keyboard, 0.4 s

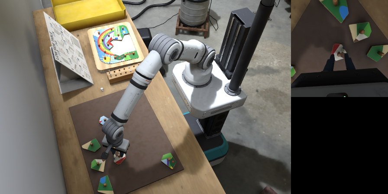R -140 1155 536, 0 100 0, -94 0 33, 30. Base. Camera 2078, -1 80 60, 100 1 0

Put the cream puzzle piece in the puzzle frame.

> d1 f11
